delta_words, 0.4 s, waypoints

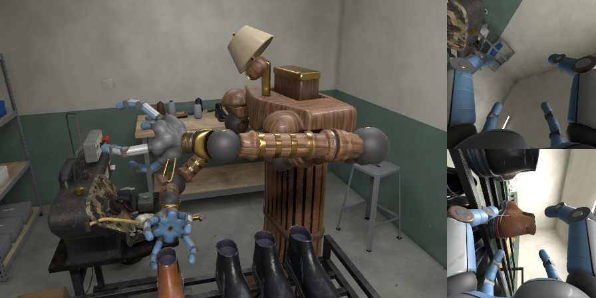R -185 651 880, 16 1 -99, -73 -67 -12, 134, tips 0 -77 179, 77 0 179, 0 76 179, -77 1 178. L -273 297 904, -93 1 38, -38 4 -93, 150, tips 0 85 179, 85 0 179, 0 -85 179, -85 0 179. Base. Camera 1823, -1 36 93, 100 4 0

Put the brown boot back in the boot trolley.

R up 5 away 62 tipaway 0 open 1t500500500i500500500m500500500r500500500 L away 1 close 1t500500500i500500500m500500500 B500500500
